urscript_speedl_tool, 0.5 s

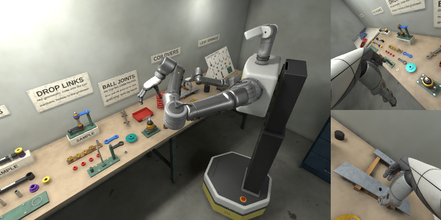R 166 920 1550, 0 100 0, -61 0 79, 57, tips 13 14 134, 26 87 135, 6 87 136, -11 43 71. L -117 619 955, 0 100 0, 94 0 33, 104, tips 9 10 133, 25 -112 135, 6 -113 135, -11 -113 131. Base. Camera 987, -3 60 80, 100 5 0

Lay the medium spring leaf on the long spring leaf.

speedl(in_tool([-0.003, 0.001, 0.009, 0.00, 0.00, 0.00]), a=5) # right
rq_move(116) # right
set_thumb([0.000, 0.000, 0.000]) # right
set_index([0.000, 0.000, 0.000]) # right
set_middle([0.000, 0.000, 0.000]) # right
set_ring([0.000, 0.000, 0.000]) # right
speedl(in_tool([0.000, 0.000, 0.000, 0.00, 0.00, 0.00]), a=5) # left
rq_move(0) # left
set_thumb([0.000, 0.000, 0.000]) # left
set_index([0.000, 0.000, 0.000]) # left
set_middle([0.000, 0.000, 0.000]) # left
set_ring([0.000, 0.000, 0.000]) # left
set_base([0.000, 0.000, 0.000])
